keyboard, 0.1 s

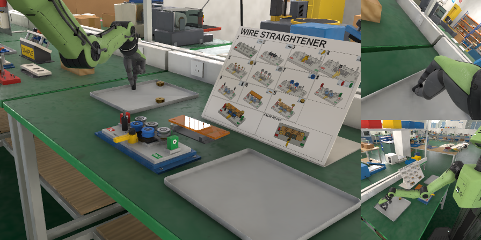R -171 384 1432, 0 100 0, 31 0 95, 3, tips 15 33 124, 16 58 126, 6 44 71, -10 40 62. Base. Camera 423, 0 35 94, 100 -1 0

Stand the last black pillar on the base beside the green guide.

> x3 ring 0 0 -2
